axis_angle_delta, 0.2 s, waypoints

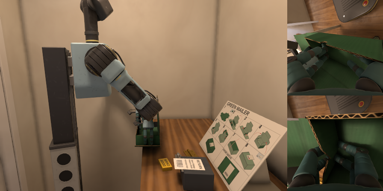R 328 -6 799, -13 -35 -93, 31 87 -38, 0, tips 18 -3 127, 19 12 129, -19 3 124, -19 -11 127. L 332 128 847, -11 -61 -78, 36 71 -60, 60, tips 19 38 120, 19 -38 120, -19 -38 120, -19 39 120. Base. Camera 19 -887 1260, 30 94 -19, 95 -31 -1

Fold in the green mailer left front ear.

right position: 0.0 -0.1 -0.7; rotation: -0.84 -0.45 -0.29 0.7; thumb: 0.0 1.5 -1.0; index: 0.0 0.7 0.4; middle: 0.0 -0.7 -0.3; ring: 0.0 1.4 -0.7
left position: -0.3 0.0 -0.1; rotation: -0.55 0.79 0.27 0.3; gripper: 5.8; thumb: -0.1 -0.2 0.0; index: 0.0 0.0 0.0; middle: 0.0 0.0 0.0; ring: 0.0 0.0 0.0
base: 0.0 0.0 0.0
